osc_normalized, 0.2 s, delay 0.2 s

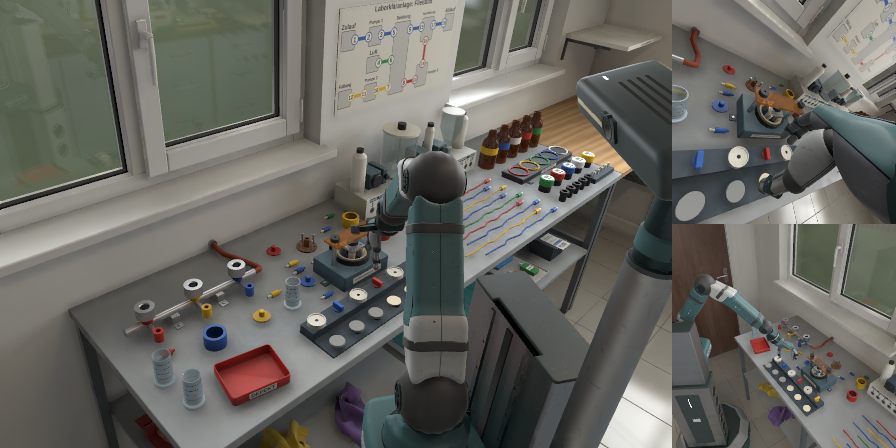R -37 -574 199, 0 0 -100, -19 -98 0, 68, tips 15 6 125, 21 88 125, 4 88 125. Base. Camera 391 543 1025, -23 -82 -53, -97 24 5

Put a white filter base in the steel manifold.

[0.000, 0.000, 0.000, 0.000, 0.000, 0.000, -0.42, 0.000, 0.000, 0.000, 0.000, 0.000, 0.000, 0.000, 0.000, 0.000, 0.074, -0.004, -0.167]
